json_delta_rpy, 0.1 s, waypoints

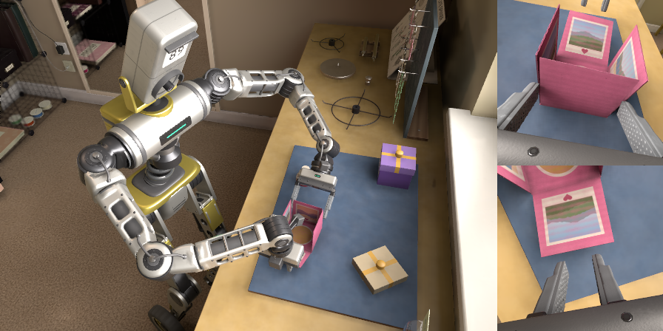R 499 -28 72, -5 19 -98, 97 25 0, 30. L 445 185 63, 20 -79 -57, -97 -24 0, 95. Base. Camera 854 -546 1073, -47 54 -70, 78 63 -5

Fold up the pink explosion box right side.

{"right": {"position": {"x": -0.1, "y": 0.9, "z": -25.3}, "rotation": {"roll": -9.6, "pitch": -2.4, "yaw": 0.3}}, "left": {"position": {"x": -0.6, "y": 0.8, "z": 0.3}, "rotation": {"roll": 0.7, "pitch": -0.2, "yaw": 0.1}}, "base": {"forward": 0.1, "left": 0.4, "turn_left": 0.0}}
